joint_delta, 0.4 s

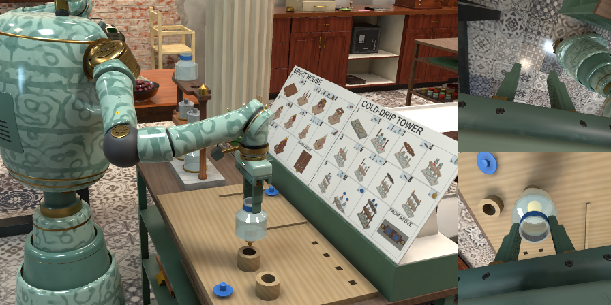R joints 129 134 -107 103 114 -125 41, 134 -655 948, 1 -1 -100, 46 89 -1, 42. L joints 92 82 -71 119 143 -129 -120, 372 398 1085, 0 0 -100, -41 -91 0, 41. Torso joints 342. Base. Camera -728 -1352 1520, 69 62 -37, 68 -74 2

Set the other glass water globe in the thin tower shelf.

R491384436544530542646494 L500501500501499501499500 B500500500
